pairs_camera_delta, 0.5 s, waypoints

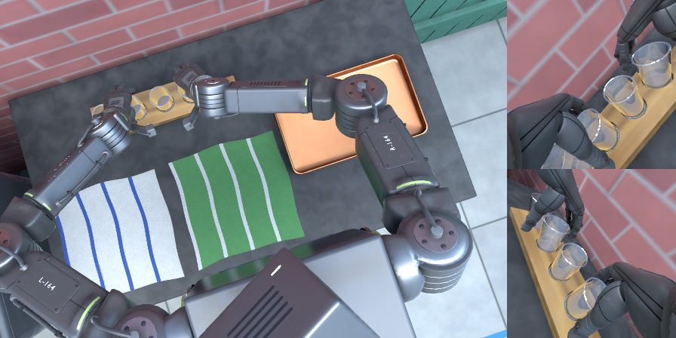R -156 -194 1080, 0 9 100, -69 -72 6, 79, tips 13 -6 105, 17 86 105, 3 84 106, -10 85 103, -23 82 89. L -297 -149 1076, 0 9 100, 16 98 -9, 78, tips 13 6 105, 18 -85 105, 3 -84 105, -10 -85 103, -23 -82 89. Base. Camera 1125, 0 -9 -100

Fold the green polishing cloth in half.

R: position x=+6 y=-6 z=-36 grip=-1 thumb thumb_x=+0 thumb_y=+0 thumb_z=+0 index index_x=+0 index_y=-1 index_z=+0 middle middle_x=+1 middle_y=+0 middle_z=+0 ring ring_x=+0 ring_y=+1 ring_z=+0 little little_x=+0 little_y=+2 little_z=-1 | L: position x=+2 y=-1 z=-8 grip=-1 thumb thumb_x=+0 thumb_y=+0 thumb_z=+0 index index_x=+0 index_y=+0 index_z=+0 middle middle_x=+0 middle_y=+0 middle_z=+0 ring ring_x=+0 ring_y=-1 ring_z=+0 little little_x=+0 little_y=-2 little_z=-1
